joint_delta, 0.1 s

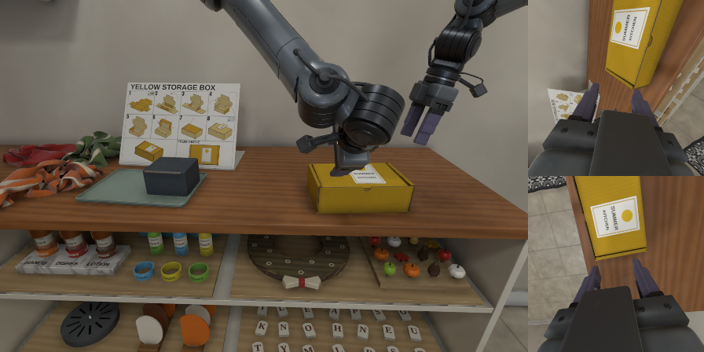R joints 63 45 -92 94 -60 -10 41, 443 -188 182, -1 24 -97, 100 4 0, 60. L joints 62 4 -144 105 28 -98 27, 331 20 166, 80 3 -60, -60 -3 -80, 60. Torso joints 698. Base. Camera -250 154 383, 91 4 -41, 4 -100 -1

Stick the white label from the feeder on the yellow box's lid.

done
